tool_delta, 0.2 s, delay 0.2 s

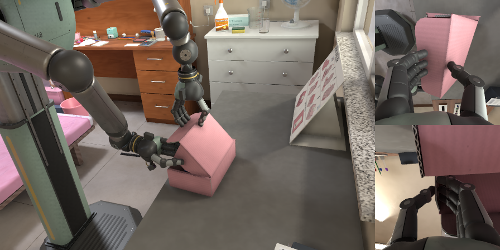R -75 564 779, 88 12 -46, 46 1 89, 1, tips 0 -11 144, 23 7 146, 0 8 146, -23 8 146. L -32 496 896, 0 100 0, 89 0 -47, 40, tips 0 30 145, 23 -28 147, 0 -28 147, -23 -28 146. Base. Camera 1439, -5 49 87, 100 10 0

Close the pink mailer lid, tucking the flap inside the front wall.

R500500500500500500522t500487500i500513501m500513500r500512500 L501499502500500500499t500500500i500500500m500501500r500500500 B500500500
